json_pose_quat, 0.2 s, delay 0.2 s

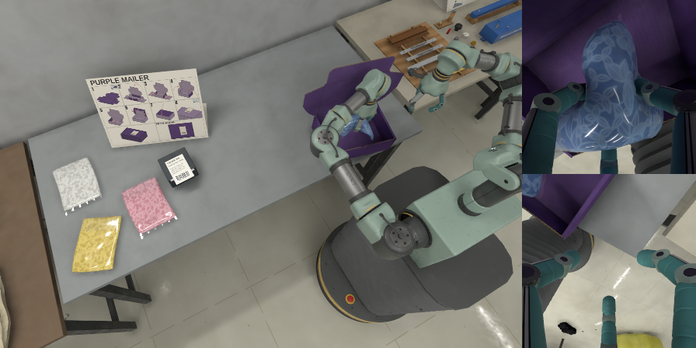R 425 -237 1014, 0 0 -100, -1 -100 0, 73, tips 0 -44 147, 38 22 147, -38 22 147. L 507 -32 914, 0 0 -100, -21 -98 0, 44, tips 0 39 147, 22 -13 148, -22 -12 148. Base. Camera 26 657 1978, 39 -20 -90, -46 -89 0
{"right": {"position": [0.425, -0.237, 1.014], "rotation": [0.001, 1.000, -0.003, 0.000], "gripper": 0.073, "thumb": [0.000, -0.044, 0.147], "index": [0.038, 0.022, 0.147], "middle": [-0.038, 0.022, 0.147]}, "left": {"position": [0.507, -0.032, 0.914], "rotation": [0.000, -0.994, 0.107, -0.001], "gripper": 0.044, "thumb": [0.000, 0.039, 0.147], "index": [0.022, -0.013, 0.148], "middle": [-0.022, -0.012, 0.148]}, "base": [0.000, 0.000, 0.000]}

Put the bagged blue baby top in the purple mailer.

{"right": {"thumb": [0.000, -0.045, 0.147], "index": [0.039, 0.022, 0.146], "middle": [-0.039, 0.022, 0.147]}, "left": {"position": [0.506, -0.032, 0.838], "gripper": 0.028, "thumb": [0.000, 0.036, 0.147], "index": [0.018, -0.011, 0.147], "middle": [-0.018, -0.011, 0.147]}}
